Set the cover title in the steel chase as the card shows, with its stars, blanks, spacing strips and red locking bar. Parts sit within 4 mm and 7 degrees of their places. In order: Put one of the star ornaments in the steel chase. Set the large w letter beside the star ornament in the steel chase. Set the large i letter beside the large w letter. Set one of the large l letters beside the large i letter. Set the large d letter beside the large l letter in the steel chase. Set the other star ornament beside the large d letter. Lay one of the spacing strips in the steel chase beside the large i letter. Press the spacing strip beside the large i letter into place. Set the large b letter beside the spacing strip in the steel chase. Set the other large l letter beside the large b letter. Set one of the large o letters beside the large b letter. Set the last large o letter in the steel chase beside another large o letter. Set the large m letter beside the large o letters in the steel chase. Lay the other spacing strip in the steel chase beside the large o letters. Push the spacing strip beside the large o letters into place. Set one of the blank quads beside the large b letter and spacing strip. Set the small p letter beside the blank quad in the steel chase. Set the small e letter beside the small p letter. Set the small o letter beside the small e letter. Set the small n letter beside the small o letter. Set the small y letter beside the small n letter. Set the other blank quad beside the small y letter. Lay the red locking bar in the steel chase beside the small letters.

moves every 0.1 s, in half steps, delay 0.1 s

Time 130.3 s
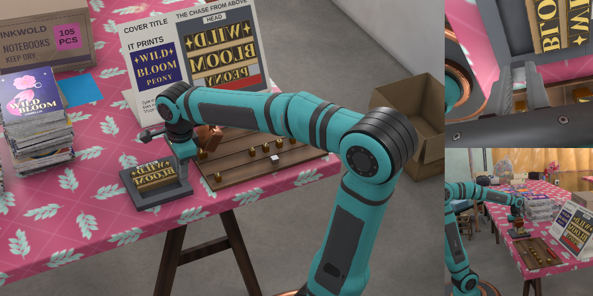C543 R470837592501600501458500591016

hold
hold
hold
hold
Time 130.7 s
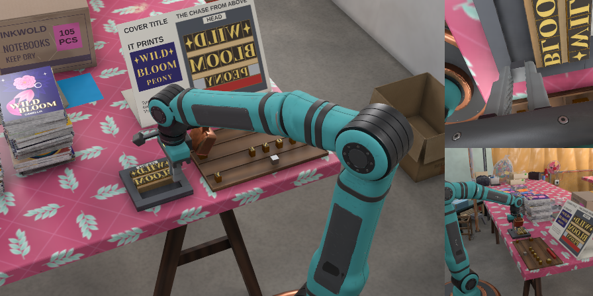C543 R467838591500600500458500591016

hold
R503512499
R503524499
R503536499
R504536500
R505528498
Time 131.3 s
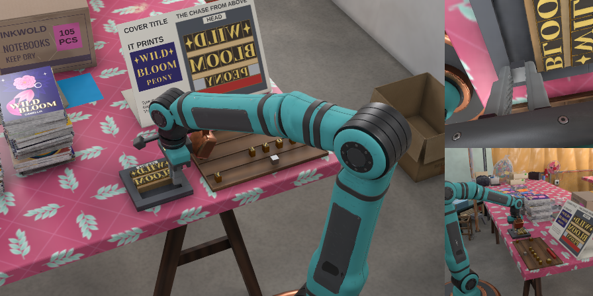C543 R467842591500600500458500591016

R507520499
hold
R504504500500500500510
R503500499500500500505
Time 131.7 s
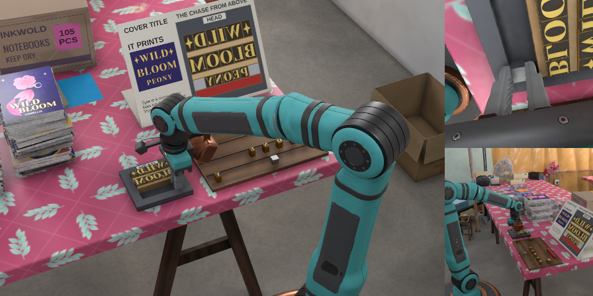C543 R468845591500600500458500591018

hold
hold
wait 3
R501482498
R504468500
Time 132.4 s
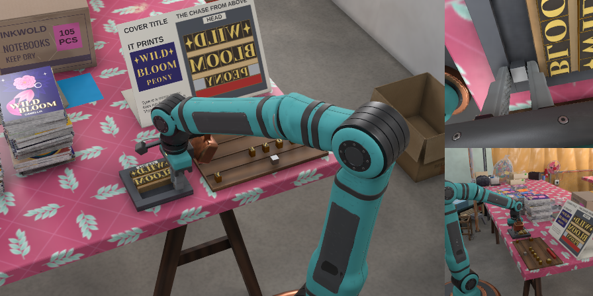C543 R468845591500600500458500591021

R516462507
R536468518
R563478535
R589482550500500500506
